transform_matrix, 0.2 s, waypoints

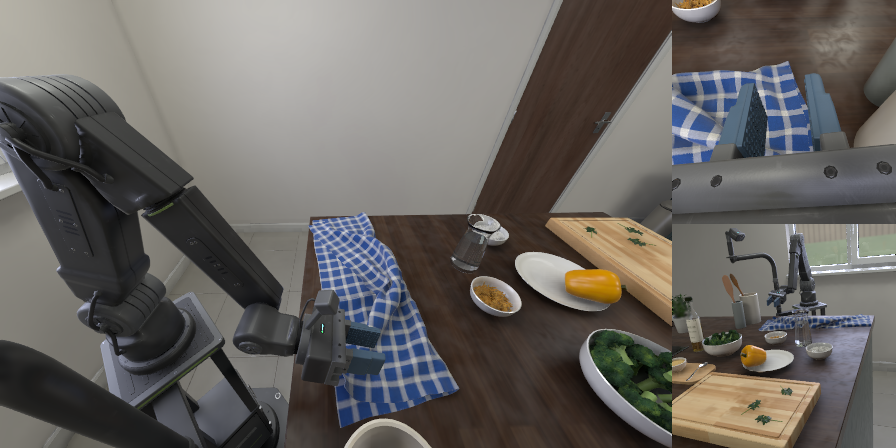R 246 -366 119, 63 -75 -22, -72 -66 20, 34. Camera 83 -440 492, 59 55 -59, 69 -73 0
matrix: 0.298 -0.720 0.627 0.246 -0.032 -0.664 -0.747 -0.366 0.954 0.202 -0.220 0.119; gripper: 0.034

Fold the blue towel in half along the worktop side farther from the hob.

matrix: 0.412 -0.683 0.604 0.254 -0.133 -0.700 -0.702 -0.367 0.902 0.209 -0.379 0.127
